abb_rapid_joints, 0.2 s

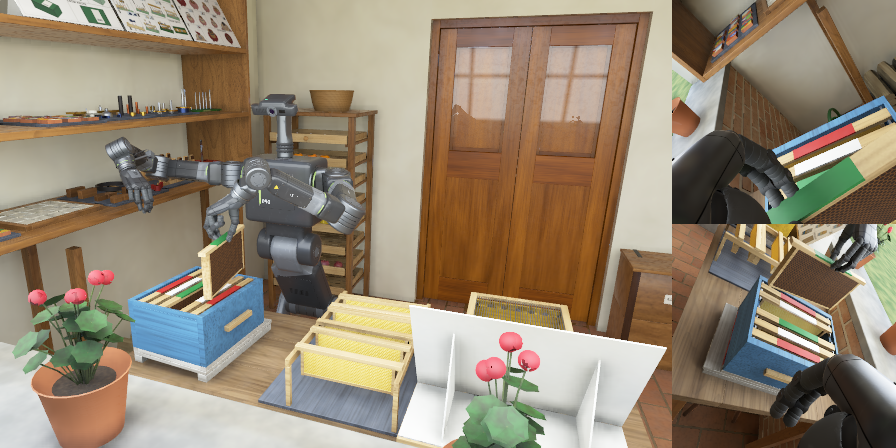R joints 96 83 -74 103 123 -86 -45, 359 -363 371, 0 0 -100, 34 94 0, 28, tips 15 25 124, 23 67 126, 7 68 125, -10 40 66, -21 39 59. L joints 82 29 -55 80 97 -84 -28, 516 78 369, 1 -5 -100, -21 98 -5, 16, tips 15 -31 124, 23 -62 125, 5 -62 125, -10 -43 56, -22 -42 51. Torso joints 383. Base. Camera 1606 874 785, -89 -37 -27, -38 92 1
T_ROB_R: MoveAbsJ [96.4,83.5,-74.3,103.0,123.1,-85.5,-45.3], vmax, fine, tool0;
T_ROB_R: g_MoveTo 27.6;
T_ROB_R: Set_thumb [15.2,25.3,124.3];
T_ROB_R: Set_index [23.3,67.5,125.7];
T_ROB_R: Set_middle [6.8,68.2,125.3];
T_ROB_R: Set_ring [-10.0,40.3,66.3];
T_ROB_R: Set_little [-21.1,39.5,59.2];
T_ROB_L: MoveAbsJ [82.4,29.4,-55.1,80.1,97.0,-84.0,-28.4], vmax, fine, tool0;
T_ROB_L: g_MoveTo 16.2;
T_ROB_L: Set_thumb [14.6,-31.0,123.9];
T_ROB_L: Set_index [23.0,-62.2,125.0];
T_ROB_L: Set_middle [5.4,-62.3,124.7];
T_ROB_L: Set_ring [-9.7,-43.4,55.6];
T_ROB_L: Set_little [-22.0,-41.6,51.0];
Set_torso [383.4];
Set_base [0.0,0.0,0.0];

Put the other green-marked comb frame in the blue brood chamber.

T_ROB_R: MoveAbsJ [96.3,83.5,-74.3,103.1,123.2,-85.5,-45.2], vmax, fine, tool0;
T_ROB_R: g_MoveTo 27.4;
T_ROB_R: Set_thumb [15.1,25.4,124.3];
T_ROB_R: Set_index [23.3,67.4,125.6];
T_ROB_R: Set_middle [6.8,68.0,125.3];
T_ROB_R: Set_ring [-10.1,40.2,65.9];
T_ROB_R: Set_little [-21.7,39.5,58.7];
T_ROB_L: MoveAbsJ [83.6,20.3,-55.8,70.4,98.4,-85.9,-37.6], vmax, fine, tool0;
T_ROB_L: g_MoveTo 1.3;
T_ROB_L: Set_thumb [16.6,-57.0,113.9];
T_ROB_L: Set_index [21.5,-49.8,121.1];
T_ROB_L: Set_middle [5.2,-49.3,118.8];
T_ROB_L: Set_ring [-9.9,-42.8,55.7];
T_ROB_L: Set_little [-21.7,-41.7,51.0];
Set_base [-0.1,0.0,0.0];
